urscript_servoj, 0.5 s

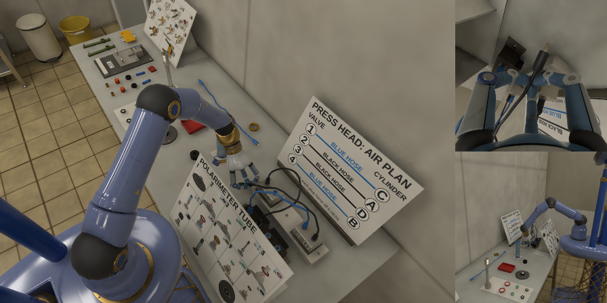R joints -32 56 -13 91 -28 52 38, 530 48 67, 0 -59 -81, 99 8 -6, 4, tips 0 -11 132, 8 6 132, -7 5 132. Torso joints 595. Base. Camera 160 -317 982, 35 47 -81, 80 -60 0
servoj([-0.5543, 0.9765, -0.2281, 1.5856, -0.4899, 0.9158, 0.6633])
rq_move(248)
set_thumb([0.000, -0.011, 0.132])
set_index([0.008, 0.006, 0.132])
set_middle([-0.007, 0.005, 0.132])
set_torso([0.595])
set_base([0.000, 0.000, 0.0000])

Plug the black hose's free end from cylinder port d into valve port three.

servoj([-0.5564, 1.0313, -0.2271, 1.5609, -0.4879, 0.8919, 0.6826])
rq_move(255)
set_thumb([0.000, -0.010, 0.132])
set_index([0.006, 0.003, 0.130])
set_middle([-0.004, 0.003, 0.130])
set_base([0.000, 0.000, 0.0001])
